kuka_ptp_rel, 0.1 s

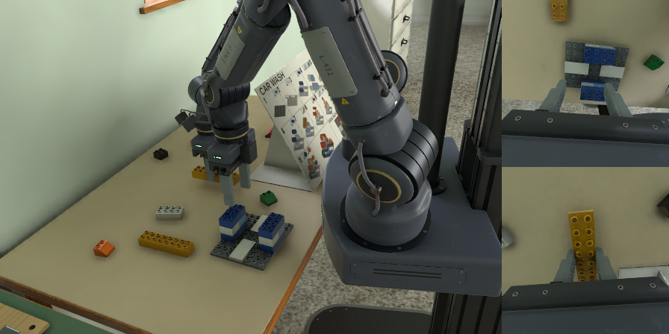R joints -7 47 1 102 -34 39 51, 465 -138 47, 0 0 -100, -26 -96 0, 30. L joints -24 26 1 122 -27 45 30, 346 92 144, -1 0 -100, -27 -96 0, 59. Torso joints 475. Base. Camera 141 846 639, 20 -85 -49, -98 -18 -7

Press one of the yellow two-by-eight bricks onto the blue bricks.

R: PTP_REL {A1 -3.31, A2 -0.56, A3 0.26, A4 1.46, A5 0.39, A6 0.22, A7 3.31}
R: GRIP(0.0)
L: PTP_REL {A1 1.44, A2 1.40, A3 0.11, A4 -4.97, A5 0.75, A6 2.91, A7 -2.90}
L: GRIP(41.4)
